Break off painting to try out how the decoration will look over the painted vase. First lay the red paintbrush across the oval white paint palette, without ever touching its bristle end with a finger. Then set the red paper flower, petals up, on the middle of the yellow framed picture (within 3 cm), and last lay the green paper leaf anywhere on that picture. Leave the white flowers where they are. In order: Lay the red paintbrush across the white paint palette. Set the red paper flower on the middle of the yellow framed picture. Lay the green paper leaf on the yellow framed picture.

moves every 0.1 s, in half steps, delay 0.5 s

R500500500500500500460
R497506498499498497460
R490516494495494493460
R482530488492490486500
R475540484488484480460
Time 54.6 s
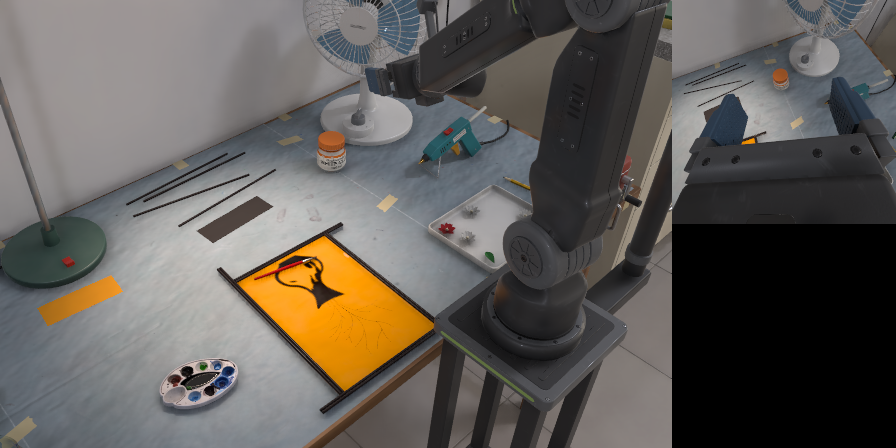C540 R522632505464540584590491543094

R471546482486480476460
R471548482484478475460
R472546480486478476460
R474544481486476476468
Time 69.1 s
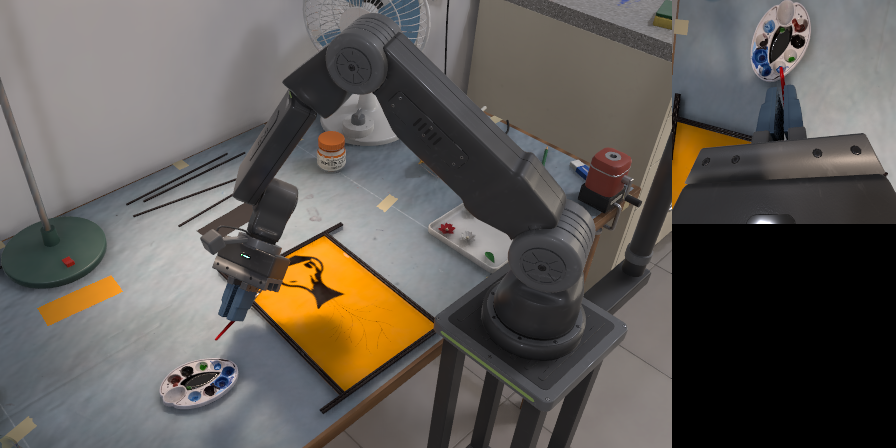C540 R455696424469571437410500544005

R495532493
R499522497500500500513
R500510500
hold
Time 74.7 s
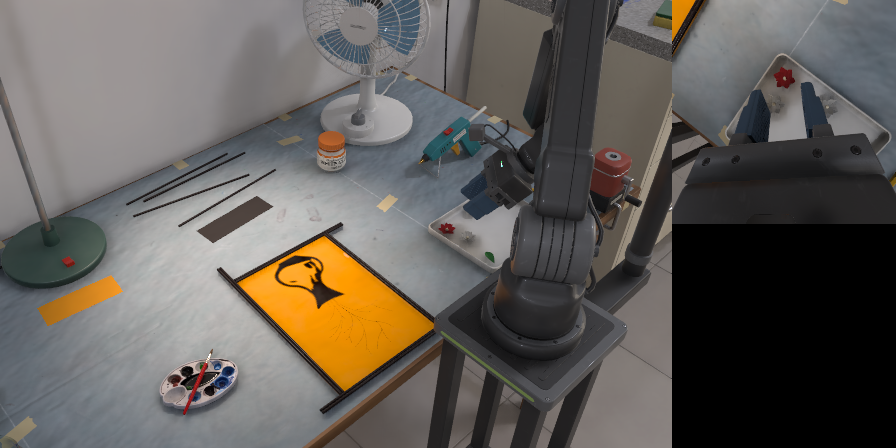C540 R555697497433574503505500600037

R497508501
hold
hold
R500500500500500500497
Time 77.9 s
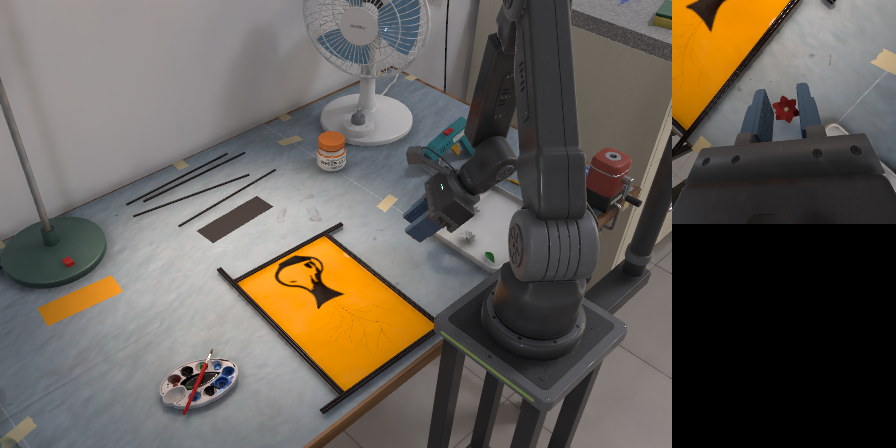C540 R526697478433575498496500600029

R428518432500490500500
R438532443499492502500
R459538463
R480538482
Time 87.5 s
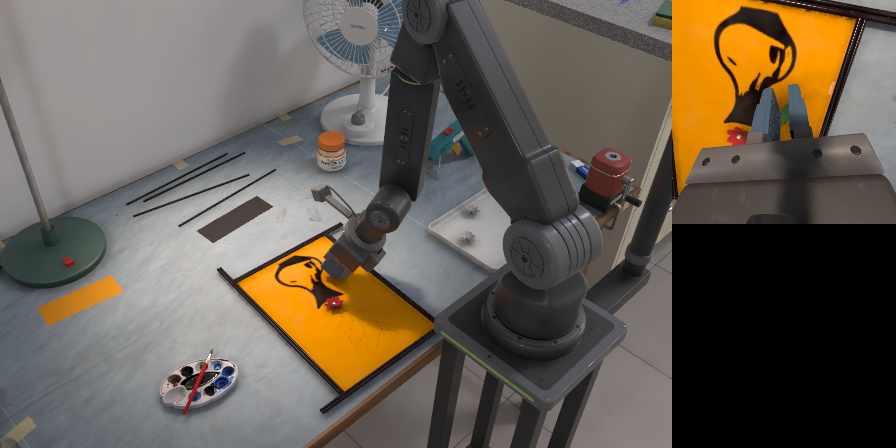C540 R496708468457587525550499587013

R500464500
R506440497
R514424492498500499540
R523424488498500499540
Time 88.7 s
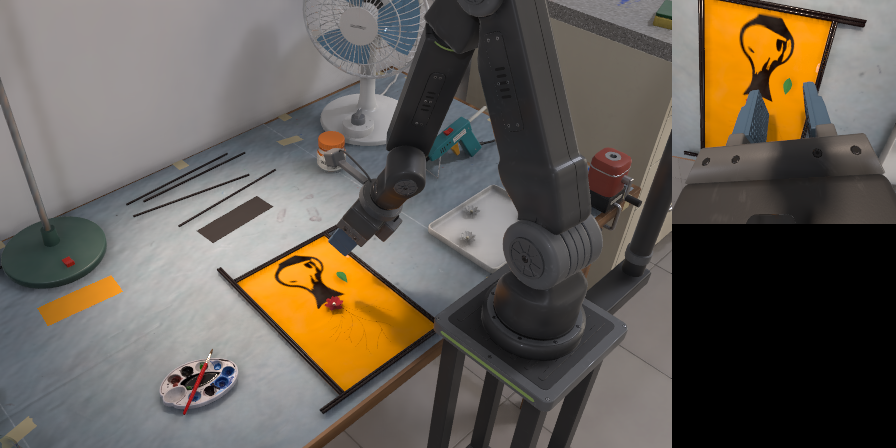C540 R503686465457587525550500587050

hold
R500500500
hold
hold
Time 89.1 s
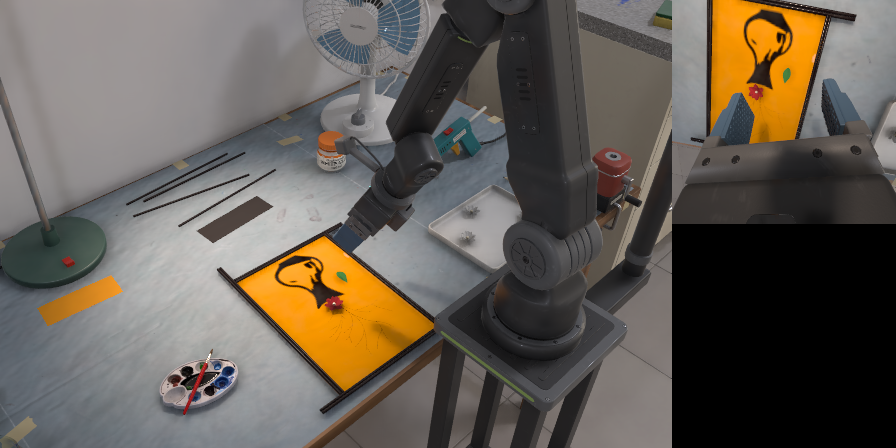C540 R506680463456586525550500587086

hold
hold
hold
hold
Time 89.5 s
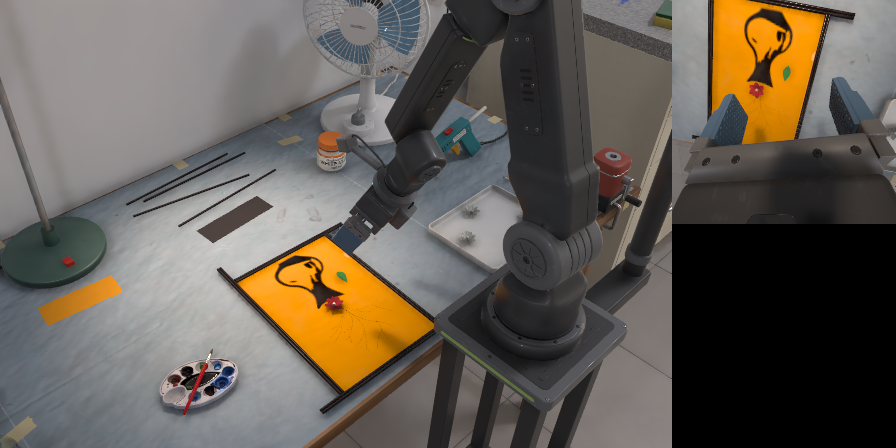C540 R506680463457587525550500587094

hold
hold
hold
hold
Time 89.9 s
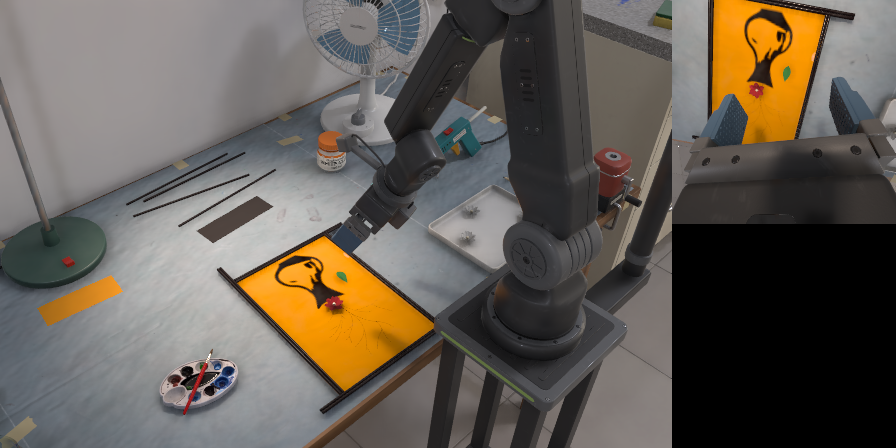C540 R506680463457587525550500587094

hold
hold
hold
hold
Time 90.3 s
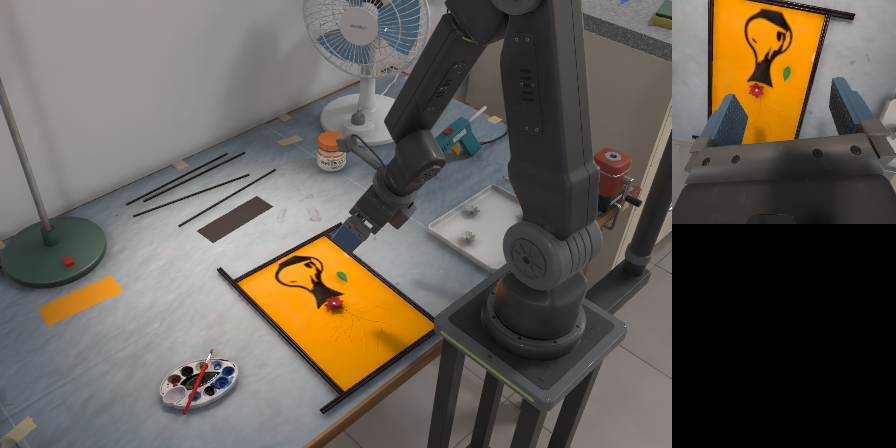C540 R506680463457587525550500587094

hold
hold
hold
hold
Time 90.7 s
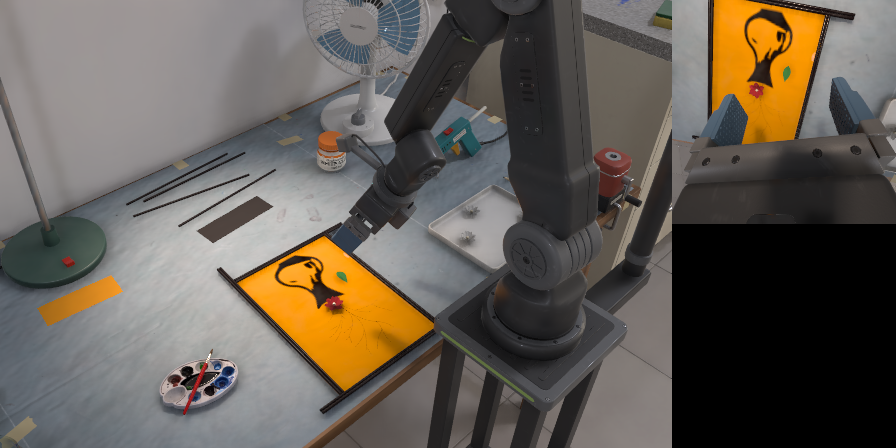C540 R506680463457587525550500587094

done
